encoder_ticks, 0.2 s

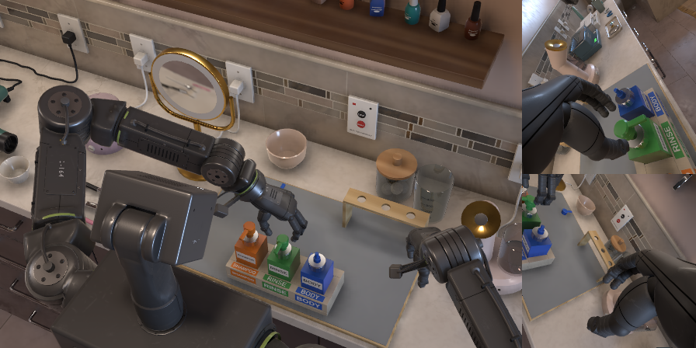R joints 141 90 -124 136 91 -67 18, 393 -271 1134, 0 1 -100, 87 50 1, 46, tips 12 10 104, 20 68 105, 5 69 106, -8 34 55, -18 33 50. L joints 107 38 -113 120 93 -33 3, 423 7 1041, 1 -4 -100, -24 97 -4, 38, tips 13 -14 104, 20 -65 105, 6 -65 106, -8 -33 56, -18 -33 50. Torso joints 775. Base. Camera -331 -415 2192, 57 34 -75, 46 -89 -6
3654,3075,642,3591,3089,1291,2254,46,12,10,104,20,68,105,5,69,106,-8,34,55,-18,33,50,3260,2483,762,3408,3108,1670,2087,38,13,-14,104,20,-65,105,6,-65,106,-8,-33,56,-18,-33,50,775,0,0,2048

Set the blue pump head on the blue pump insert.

3654,3075,642,3591,3089,1291,2254,46,12,10,104,20,69,105,5,69,106,-8,34,55,-18,33,50,3264,2483,759,3411,3094,1670,2111,42,13,-12,104,20,-66,105,6,-66,106,-8,-33,56,-18,-33,49,775,0,0,2048
